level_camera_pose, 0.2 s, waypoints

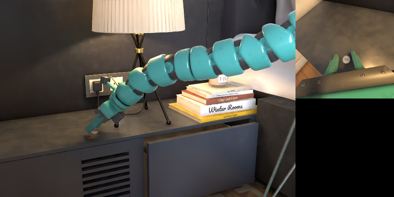R -180 357 1026, -67 69 27, 37 0 93, 39. Camera 380, 0 25 97, 100 1 0
R455589506433569527537500593039

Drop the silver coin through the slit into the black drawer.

R455590507
